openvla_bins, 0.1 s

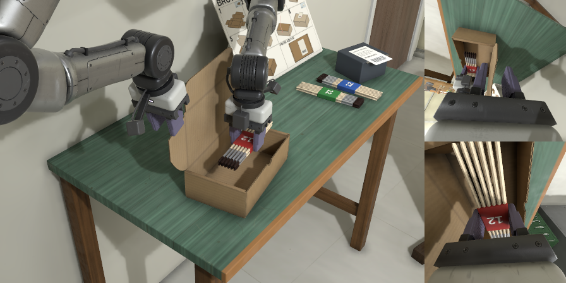R 81 -4 1158, 1 82 57, 87 27 -40, 46. L -88 -37 982, 14 65 75, -87 -27 40, 30. Base. Camera 770, -1 -82 -58

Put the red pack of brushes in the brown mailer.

127 129 127 128 128 128 116 128 128 128 128 128 128 83 128 128 128
